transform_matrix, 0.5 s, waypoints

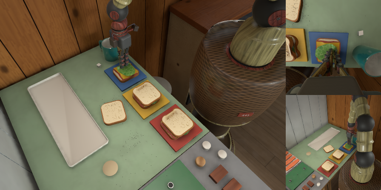R -96 -515 61, 0 -1 -100, -77 -64 0, 3. Base. Camera 616 -441 759, -59 2 -80, 3 100 0
matrix: 0.636 -0.772 0.004 -0.096 -0.772 -0.636 -0.008 -0.515 0.008 0.002 -1.000 0.061; gripper: 0.003
base: 0.000 0.000 0.000

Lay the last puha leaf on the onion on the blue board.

matrix: 0.636 -0.772 -0.004 -0.098 -0.772 -0.636 -0.006 -0.517 0.002 0.007 -1.000 0.061; gripper: 0.030
